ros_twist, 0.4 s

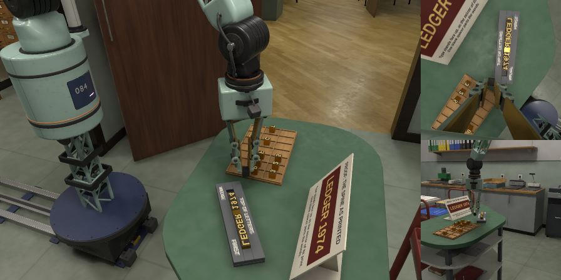R 856 -202 96, 1 1 -100, -90 -44 -1, 19. Camera 1049 -858 647, -33 75 -57, 93 37 -6

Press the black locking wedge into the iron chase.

twist: {linear: {x: -0.062, y: -0.090, z: -0.036}, angular: {x: -0.01, y: -0.01, z: 0.14}}
gripper: {position: 0.000}
